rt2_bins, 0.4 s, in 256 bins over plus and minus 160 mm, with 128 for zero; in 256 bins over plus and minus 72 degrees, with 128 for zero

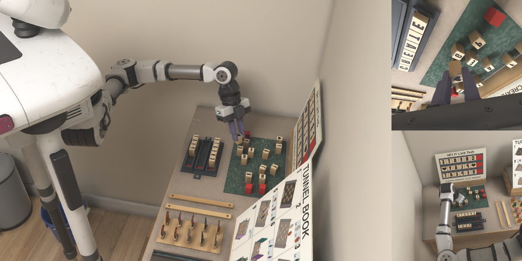R 705 -145 89, -3 -39 -92, 99 -11 1, 19. Base. Camera -41 -838 966, 48 59 -65, 78 -63 0

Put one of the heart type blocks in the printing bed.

0 94 191 124 128 128 67 225 128 128 128
